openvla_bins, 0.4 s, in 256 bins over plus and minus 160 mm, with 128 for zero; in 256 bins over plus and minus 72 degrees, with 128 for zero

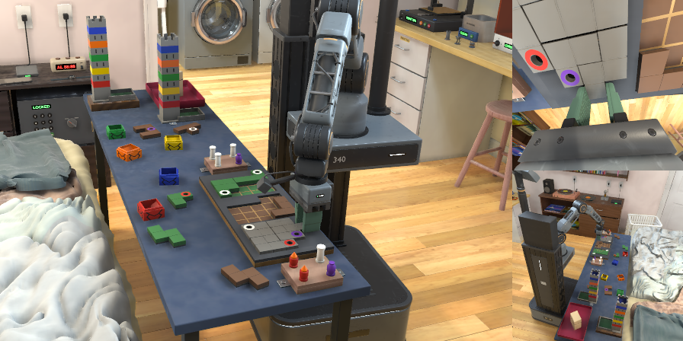R 111 111 1375, -3 91 41, -35 -40 85, 28. Base. Camera 707, 3 -91 -42

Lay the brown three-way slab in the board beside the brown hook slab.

128 123 126 128 128 128 111 128 128 128
